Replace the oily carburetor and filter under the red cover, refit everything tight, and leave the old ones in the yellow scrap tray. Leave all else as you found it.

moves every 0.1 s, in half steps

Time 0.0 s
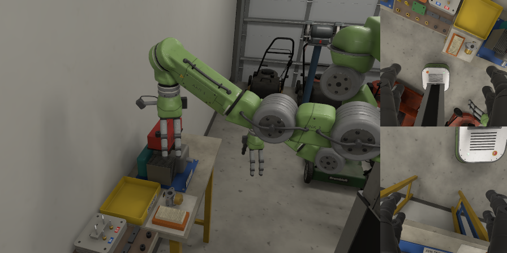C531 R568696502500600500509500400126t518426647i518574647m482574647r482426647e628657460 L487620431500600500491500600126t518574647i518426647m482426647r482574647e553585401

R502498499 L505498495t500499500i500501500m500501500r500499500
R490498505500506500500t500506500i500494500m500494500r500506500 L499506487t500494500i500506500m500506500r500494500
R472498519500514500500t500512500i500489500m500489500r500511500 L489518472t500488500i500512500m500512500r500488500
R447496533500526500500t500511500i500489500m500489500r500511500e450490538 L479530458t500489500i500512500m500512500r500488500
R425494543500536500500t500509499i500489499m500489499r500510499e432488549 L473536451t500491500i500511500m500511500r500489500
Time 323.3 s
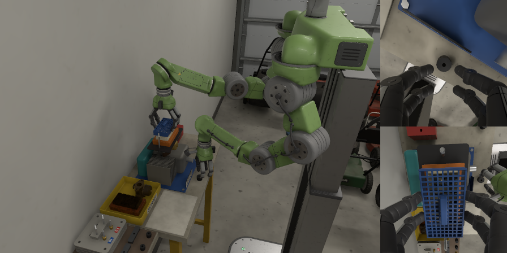C531 R474663524499600500596501472058t519463646i518538646m482538646r482463647e548621535 L517718511501600500476500597032t518524646i518476646m482476646r482524646e569654454

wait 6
R504498501 L502500501
hold
hold
L502498501
R502500501
R500504500
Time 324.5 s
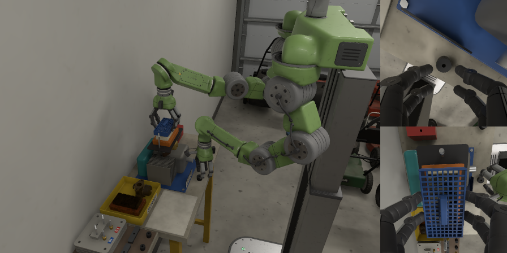C531 R474663524499600500596501472058t519463646i518538646m482538646r482463647e548621535 L517718511501600500476500597033t518525646i518476646m482475647r482525646e569654454

R500508500501498498500
R502510501
R502508499
R504508499
R504508499
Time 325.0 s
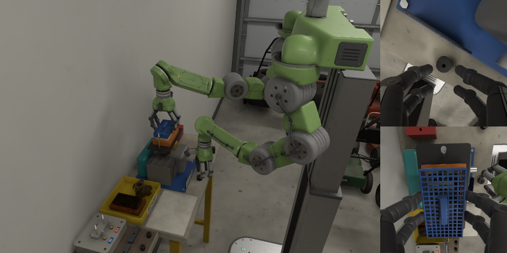C531 R474666524500600500596500473058t519463646i518538646m482538646r482463647e548622535 L517718511501600500476500597033t518524646i518476646m482475647r482525646e569654454

R504510501
R502508501
R502508501
R502508501
R502510499
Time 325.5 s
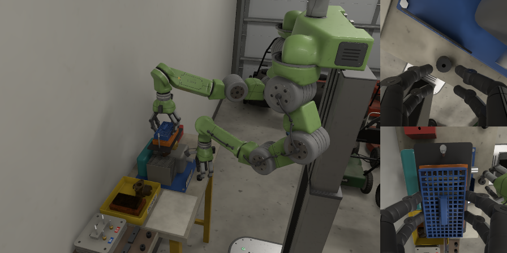C531 R474668524500600500596500473058t519463646i518538646m482538646r482463647e548624535 L517718511501600500476500597033t518525646i518476646m482475647r482525646e569654454

R502508499
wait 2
R502502501t500509499i500487498m500487498r500513498
R502500501t500502500i500498500m500498500r500502500
Rt500499500i500501500m500501500r500499500
Rt500498500i500501500m500501500r500499500
Rt500498500i500501500m500501500r500498500
R502494501t500498500i500502500m500502500r500498500
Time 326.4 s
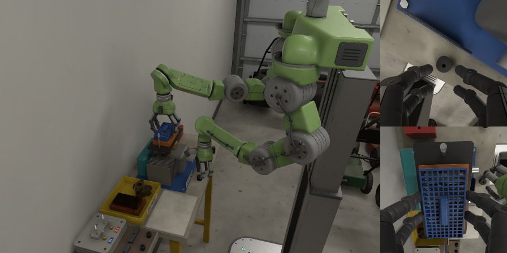C531 R474669524500600500596500473063t519461646i518540646m482540646r482461647e548624535 L517718511501600500476500597033t518525646i518476646m482475647r482525646e569654454

R502476501t500493500i500507500m500507500r500492500
R503456505t500492500i500508500m500508500r500491500
R503444520i500506500m500506500r500493500
R502444542
R502456571
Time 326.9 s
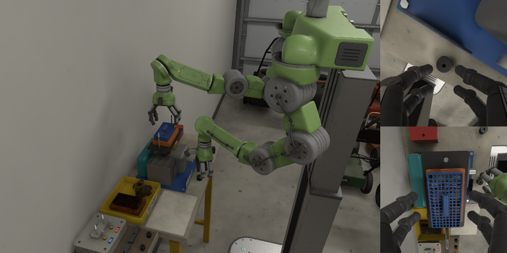C531 R474659528500600500596500473079t519453646i518547646m482548646r482453647e548618536 L517718511501600500476500597033t518525646i518476646m482475647r482525646e569654454

R503470597t500504500i500497500m500497500r500503500
R504484609t500509500i500491500m500491500r500508500
R503498611t500512500i500488500m500488500r500512500
R502524601500500500500t500512500i500488500m500488500r500512500
R502552586t500511500i500488500m500488500r500512500
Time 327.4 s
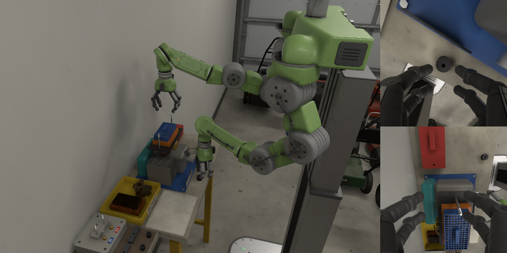C531 R474657555500600500596499473056t519464647i518537646m482537646r482463647e548615548 L517718511501600500476500597033t518525646i518476646m482475647r482525646e569654454

R503574576t500512500i500488500m500488500r500512500
R504584568t500502500i500497500m500497500r500504500
R503590563t500507499i500490498m500490498r500511498
R503590561t500503500i500496500m500496500r500504500
R503590561t500504499i500495499m500495499r500506499
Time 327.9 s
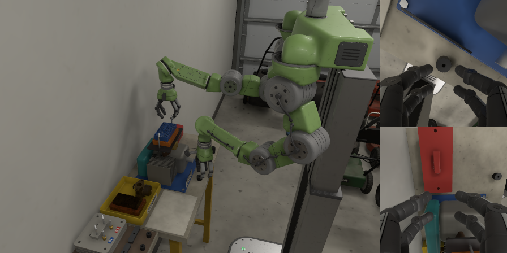C531 R474676571501600499596499473034t519475646i518525646m482525646r482475646e548627555 L517718511501600500476500597033t518525646i518476646m482475647r482525646e569654454

R503588561t500509498i500488497m500489497r500512497
R502586559t500499501i500500501m500500501r500499501e497524526
R502580552r500496501
R502564538t500495501i500506502
R502546521
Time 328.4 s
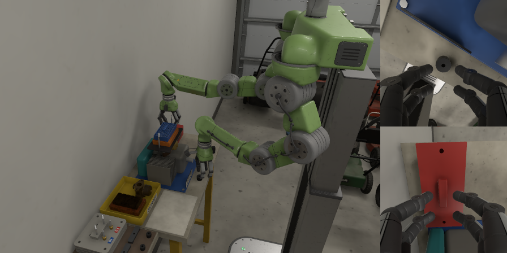C531 R474700587501600499596499473030t519476647i518523647m482523647r482477646e546633562 L517718511501600500476500597033t518525646i518476646m482475647r482525646e569654454

R502524507r500499500
hold
hold
hold
hold
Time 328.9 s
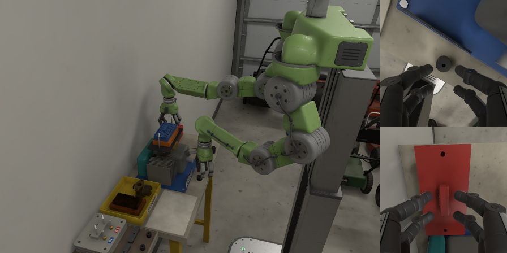C531 R474704588500600500596500473032t519476646i518524647m482523647r482476647e546635562 L517718511501600500476500597033t518525646i518476646m482475647r482525646e569654454

hold
R501498498
R501498496
R501498496
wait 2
R504508499
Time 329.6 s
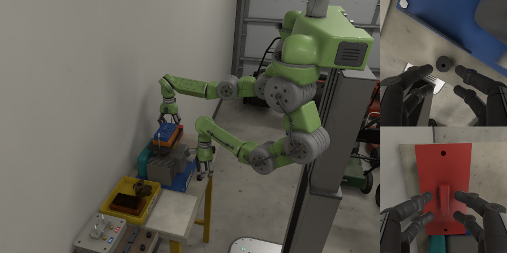C531 R474704588500600500596500473032t519476646i518524647m482523647r482476647e546635562 L517718511501600500476500597033t518525646i518476646m482475647r482525646e569654454

R507518498
R505524497
R502522499501500502500t500502500i500497500m500497500r500503500
Rt500504500i500495500m500495500r500505500
R502504499t500504500i500495500m500494500
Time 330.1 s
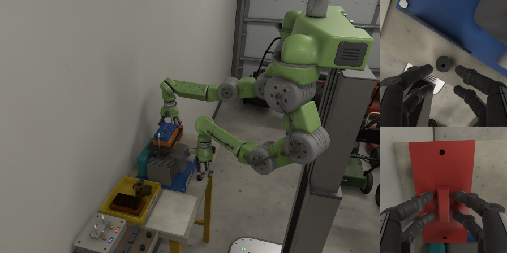C531 R474709588500600500596500473030t519477646i518523647m482522647r482477646e547637562 L517718511501600500476500597033t518525646i518476646m482475647r482525646e569654454

Rt500504500i500495500m500494500r500505500
Rt500504500i500495500m500494500r500505500
Rt500504500i500495500m500494500r500505500
Rt500504500i500495500m500494500r500505500
Rt500504500i500495500m500499499r500501500
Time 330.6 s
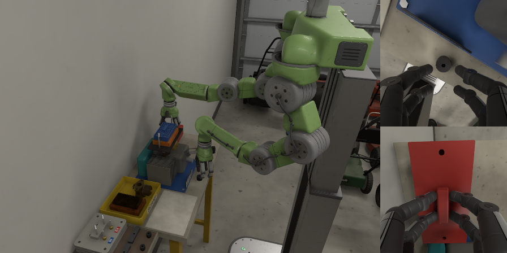C531 R474709588500600500596501473016t519483647i518515647m482515648r482484647e547637562 L517718511501600500476500597033t518525646i518476646m482475647r482525646e569654454

Rt500505498i500492497m500490496r500509497
Rt500515493i500477489m500475488r500524489
Rt500524487i500465478m500463478r500536479
Rt500526486i500463476m500461475r500538476
Rm500462476
Ri500464477
hold
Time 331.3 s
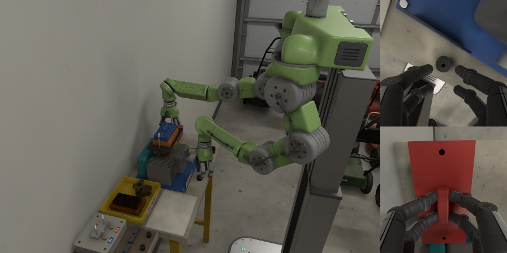C531 R474709588500600500596500473011t519486646i518513646m482513646r482485646e547637562 L517718511501600500476500597033t518525646i518476646m482475647r482525646e569654454

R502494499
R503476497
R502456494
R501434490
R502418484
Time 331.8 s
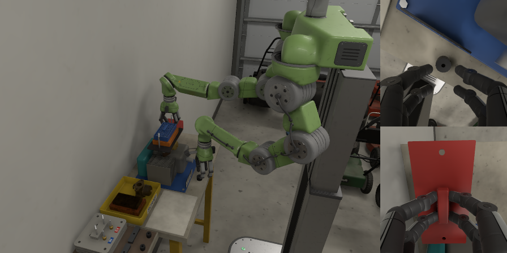C531 R474699587499600500596501473011t519486646i518513646m482513646r482485646e548635561 L517718511501600500476500597033t518525646i518476646m482475647r482525646e569654454

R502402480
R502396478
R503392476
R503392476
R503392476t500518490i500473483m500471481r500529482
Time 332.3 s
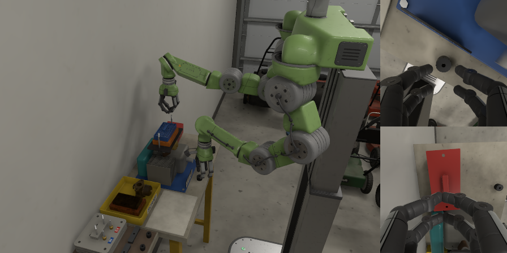C531 R474672582499600501596501473000t519493642i518503642m482504643r482494642e548625559 L517718511501600500476500597033t518525646i518476646m482475647r482525646e569654454

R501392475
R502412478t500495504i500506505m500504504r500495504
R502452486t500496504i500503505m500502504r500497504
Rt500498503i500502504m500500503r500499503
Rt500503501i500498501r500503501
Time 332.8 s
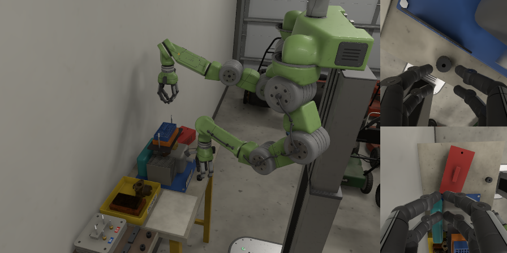C531 R474658578499600500596501473000t519490647i518506647m482506647r482491647e547615558 L517718511501600500476500597033t518525646i518476646m482475647r482525646e569654454

Rt500501500i500503500m500503500r500499500
R506510500500502500500t500494500i500510500m500510500r500493500
R513528499500506500500t500487500i500515500m500515500r500487500
R519552499500510500500t500486500i500515500m500515500r500486500
R525572501500514500500t500491500
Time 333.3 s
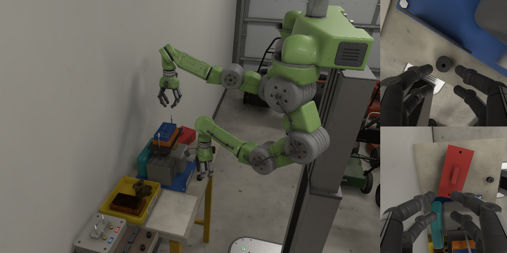C531 R476666579500600500595500468026t519478647i518520647m482520647r482479647e549619558 L517718511501600500476500597033t518525646i518476646m482475647r482525646e569654454

R528586504500516500500
R528592504500518500500
R529592502500518500500
R530594503500518500500
R529590502500518500500
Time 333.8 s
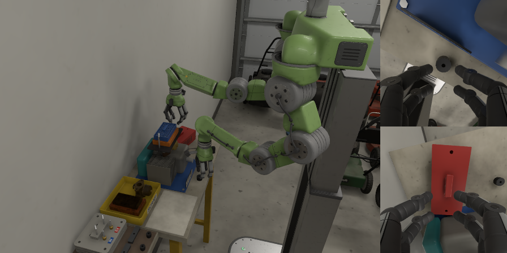C531 R484690580500600500589500454032t519476647i518524647m482523647r482476647e556635557 L517718511501600500476500597033t518525646i518476646m482475647r482525646e569654454

R527582501500518500500
R520566502500514500500
R513548499
R504526499
hold
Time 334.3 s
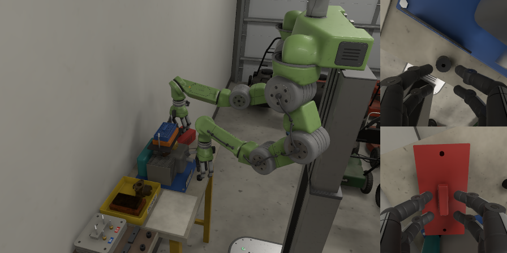C531 R487703580501600500585499447032t519476647i518524647m482524647r482476647e560644556 L517718511501600500476500597033t518525646i518476646m482475647r482525646e569654454

hold
hold
R502508499
R504520499499500502500
R504524499
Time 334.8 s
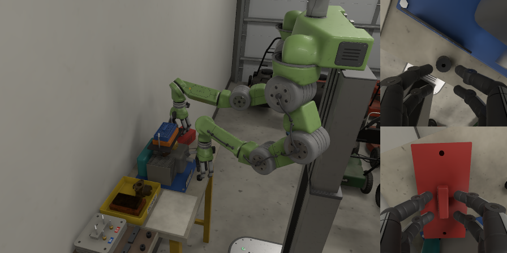C531 R487706580500600500585500447032t519476647i518524647m482524647r482476647e560645556 L517718511501600500476500597033t518525646i518476646m482475647r482525646e569654454

R502520501t500503500i500497500m500496500r500503500
R501512498t500505500i500494500m500494500r500505500
R501504498t500505500r500505500
R501498498502498501500t500505500i500494500m500494500r500505500
R502498499t500505500i500494500m500494500r500505500
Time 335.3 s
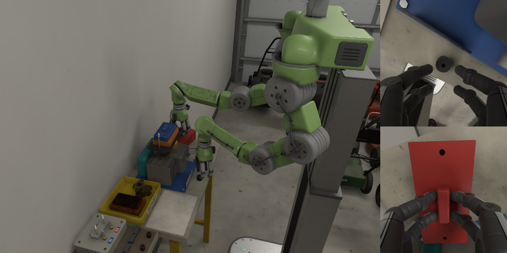C531 R487709580500600500585500447020t519482647i518518647m482518647r482481647e560646556 L517718511501600500476500597033t518525646i518476646m482475647r482525646e569654454

Rt500505500i500494500m500494500r500505500
Rt500503500i500494500m500494500r500505500
Rt500506497i500492496m500491496r500508497
Rt500516492i500477488m500477488r500523489
Rt500526486i500465478m500465478r500535479
Rt500527485i500462476m500462475r500538476
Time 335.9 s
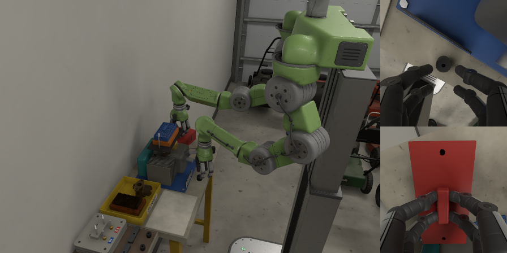C531 R487709580500600500585500448012t519486646i518513646m482513646r482485646e561646556 L517718511501600500476500597033t518525646i518476646m482475647r482525646e569654454

Rm500463476r500537477
Ri500463477
hold
hold
R502476499
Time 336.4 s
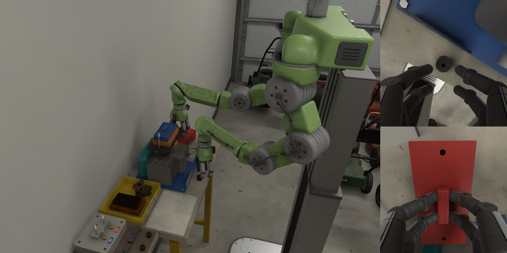C531 R487709580500600500585500448011t519486646i518513646m482513646r482485646e561646556 L517718511501600500476500597033t518525646i518476646m482475647r482525646e569654454

R500454500
R500436500500498500500
R500428500500494500500
R496410499500490500500
R494396500500488500500
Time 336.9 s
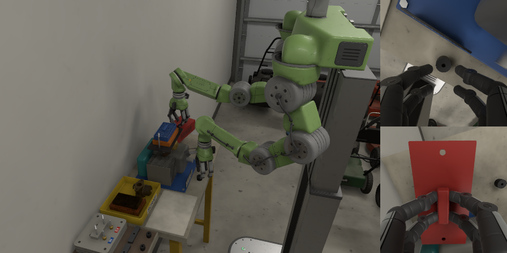C531 R486690581499600500588501452011t519486646i518513646m482513646r482485646e560640556 L517718511501600500476500597033t518525646i518476646m482475647r482525646e569654454

R494388500500486500500
R493388502500486500500
R493388502499486498500
R493388502499486498500
R494388500500486500500
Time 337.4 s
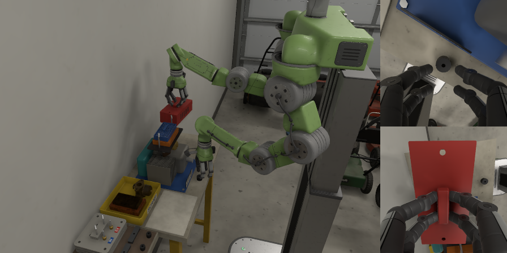C531 R484662581499600500593500463011t519486646i518513646m482513646r482485646e555623558 L517718511501600500476500597033t518525646i518476646m482475647r482525646e569654454

R494388498500486500500
R493390488501484498500
R491396473501484498500
R489420443500488500500e485444479
R487446415e488468468
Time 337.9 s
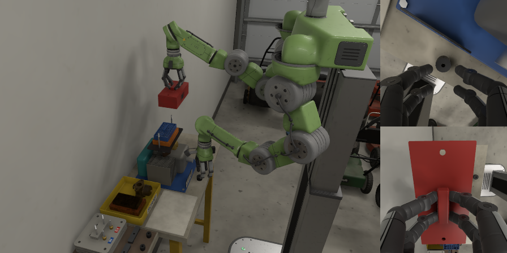C531 R482639576500600500597500474011t519486646i518513646m482513646r482485646e552603556 L517718511501600500476500597033t518525646i518476646m482475647r482525646e569654454

R486472396e493482459 Le498498501
R488488390e494492455
R488498388e492500456
R488498390e488500455
R488498390e486500454
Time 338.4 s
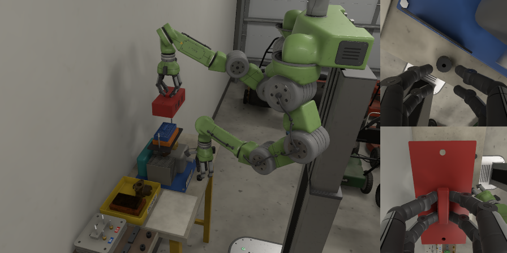C531 R478635546500600500597500474011t519486646i518513646m482513646r482485646e550601545 L517718511501600500476500597033t518525646i518476646m482475647r482525646e569654454

R489498393e485502456
R489504399e485504458
R492510412
R496532441
R499550468
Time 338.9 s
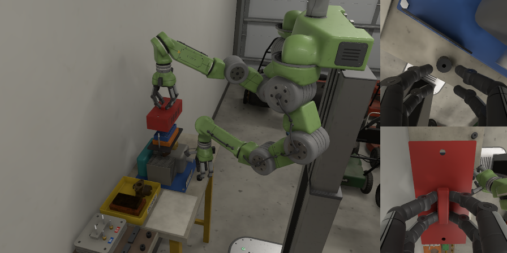C531 R475638525500600500597500474011t519486646i518513646m482513646r482485646e547603535 L517718511501600500476500597033t518525646i518476646m482475647r482525646e569654454

R501564490
R502564501e506546502
R503558503e510534503
R504544501e510526503
R504524499
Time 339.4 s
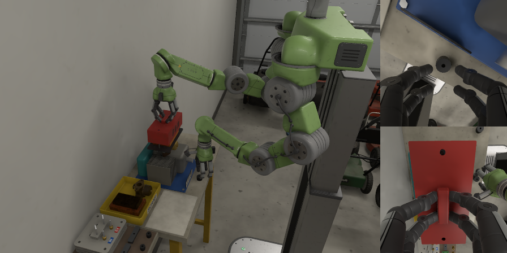C531 R475655524500600500597500474011t519486646i518513646m482513646r482485646e548614535 L517718511501600500476500597033t518525646i518476646m482475647r482525646e569655454

R502506499
hold
hold
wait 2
R503498503
hold
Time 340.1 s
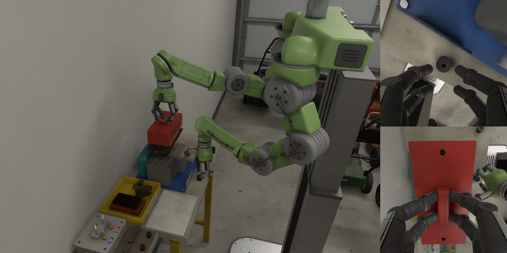C531 R475655524500600500597500474011t519486646i518513646m482513646r482485646e548615535 L517718511501600500476500597033t518525646i518476646m482475647r482525646e569655454

hold
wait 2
R502502499
R502506499
R502510499
R502508501
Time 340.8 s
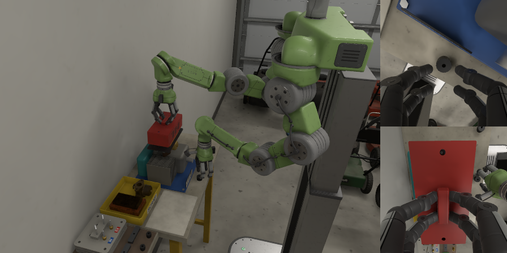C531 R475656524500600500597500474011t519486646i518513646m482513646r482485646e548616535 L517718511501600500476500597033t518525646i518476646m482475647r482525646e569655454

R502508501
R502508501
R502508499
R502508499
R504508499
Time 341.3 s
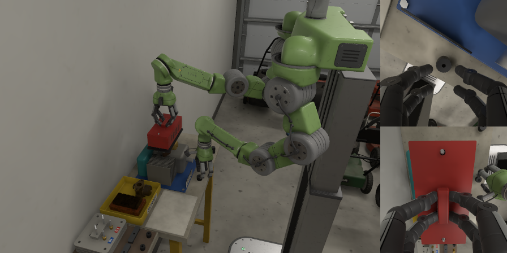C531 R475659524500600500597500474011t519486646i518513646m482513646r482485646e548618535 L517718511501600500476500597033t518525646i518476646m482475647r482525646e569655454

R504508501
R502508501
R502506501
hold
hold
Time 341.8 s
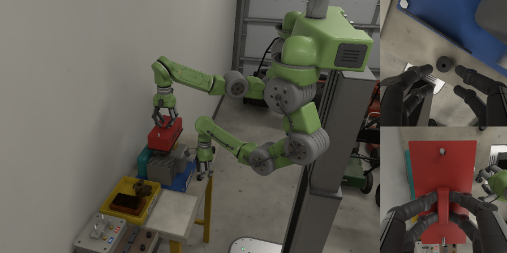C531 R475661524500600500597500475011t519486646i518513646m482513646r482485646e548619535 L517718511501600500476500597033t518525646i518476646m482475647r482525646e569655454

Rt500520491i500470484m500471484r500529485
Rt500507497i500489496m500489496r500511496
Rt500499500i500501500m500501500r500499500
Rt500499500i500501500m500501500r500499500
Rt500499500i500501500m500501500r500499500
R504494501t500498500i500502500m500501500r500499500
R504478501t500495500i500507500m500507500r500495500
R503458505t500497500i500504500m500505500r500497500
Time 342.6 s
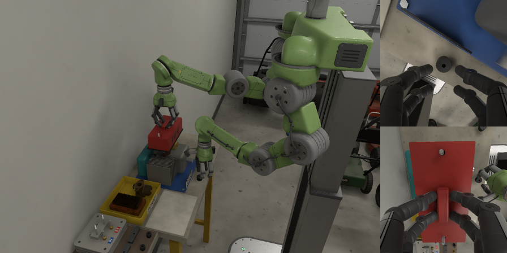C531 R475659524500600500597500474020t519482646i518518647m482517647r482482646e549618535 L517718511501600500476500597033t518525646i518476646m482475647r482525646e569655454

R506448523502496501500t500493500i500507500m500508500r500493500
R512452545502492501500t500496500r500495500
R521470573500486500500t500497500
R529488596501482498500t500499500i500502500
R541500605501480498500
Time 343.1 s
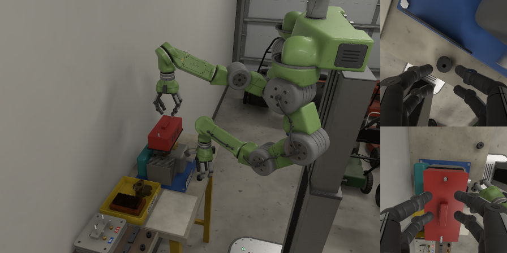C531 R477651535499600500598501482032t519476646i518524647m482524647r482475647e552611541 L517718511501600500476500597033t518525646i518476646m482475647r482525646e569655454

R550506600500478500500
R559526584500476500500
R565548564501478498500
R561574540502482499500
R556590522502486499500
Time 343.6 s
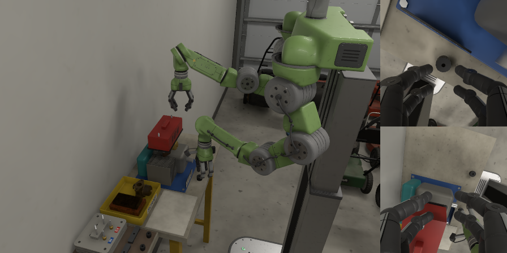C531 R492660558499600500600501502034t519475646i518525647m482525647r482475647e565621548 L517718511501600500476500597033t518525646i518476646m482475647r482525646e569655454

R555598512501486498500
R557596506500486500500
R558596502500488500500
R561596499500488500500
R562592493500488500500
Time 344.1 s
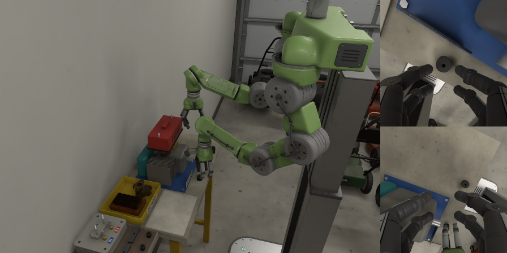C531 R506685560499600500599501514034t519475646i518525647m482525647r482475647e581638546 L517718511501600500476500597033t518525646i518476646m482475647r482525646e569655454

R566590488500488500500
R566588486501488498500
R565588483501488498500
R552580484500490500500
R539570486500494500500
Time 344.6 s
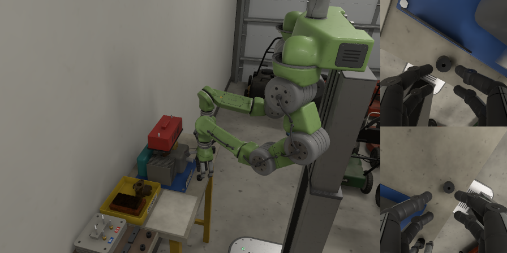C531 R522708557500600500597500524034t519475646i518525647m482525647r482475647e598649543 L517718511501600500476500597033t518525646i518476646m482475647r482525646e569655454

R523558492500496500500
R511546497
R504526499
hold
hold
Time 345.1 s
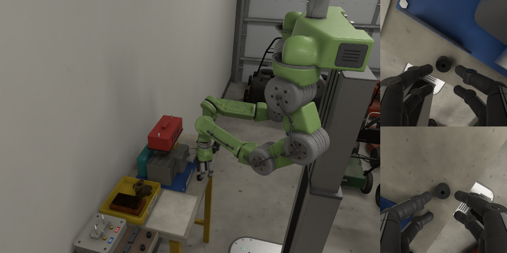C531 R525718556500600500597500526034t519475646i518525647m482525647r482475647e601652543 L517718511501600500476500597033t518525646i518476646m482475647r482525646e569655454

Re504520499
Re504520499
hold
hold
R501512498 L501510498
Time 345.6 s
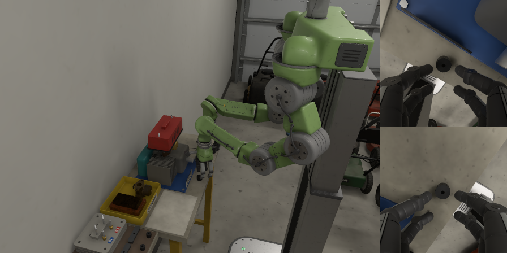C531 R525718556500600500597500526034t519475646i518525647m482525647r482475647e601654543 L517718511501600500476500597033t518525646i518476646m482475647r482525646e569655454

R500522500 L501520498
R500526500 L501526498499500502500
R500522500t500502500i500497500m500496500r500503500 L500522500t500498500i500502500m500503500r500498500
R502516499t500508500i500491500m500491500r500508500 L502514499t500492500i500508500m500508500r500492500
Rt500506501i500494500m500495500r500506500 L502504499t500494500i500505500m500506500r500494500
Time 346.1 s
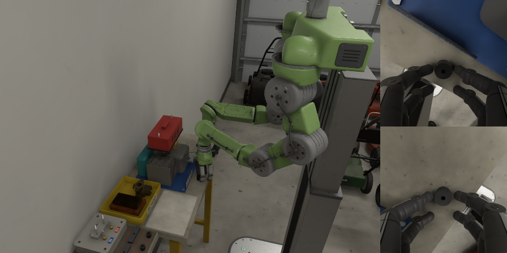C531 R525723556500600500597500526028t519478646i518522647m482521647r482478647e600656543 L517723511500600500476500597028t518522646i518478646m482478647r482523646e569656454

Rt500505499i500492498m500492498r500508498 Lt500496499i500507498m500508498r500493498
Rt500510496i500484494m500484494r500516494 Lt500490496i500516494m500516494r500485494
Rt500516493i500476489m500476489r500523490 Lt500484493i500524490m500523490r500477490
Rt500516493i500477490 Lt500484493
Rt500517493i500476490m500487494r500512495 Lt500483494i500522491r500488496
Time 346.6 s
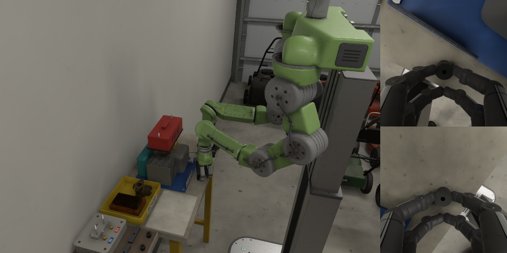C531 R525723556500600500597500526018t519482646i518517646m482505642r482494642e601656543 L517724511500600500476500597019t518518645i518483645m482495641r482506641e569656454

Lr500490496
hold
Lt500484493i500523490m500511495r500490495
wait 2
R501498498
hold
R501500498
hold
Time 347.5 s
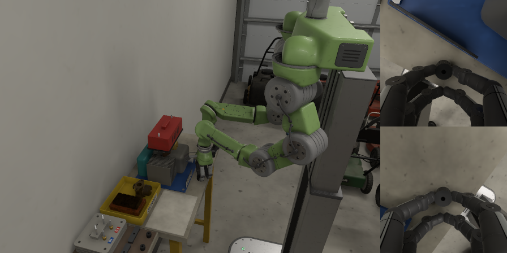C531 R525723556500600500597500526018t519483646i518517646m482505642r482494642e600656543 L517724511500600500476500597018t518517646i518483646m482494642r482506642e569656454

hold
hold
R496478501502502501500 L501478498
R487458502502504501500 L498454499500498500500
R471436508500510500500 L494436500500490500500
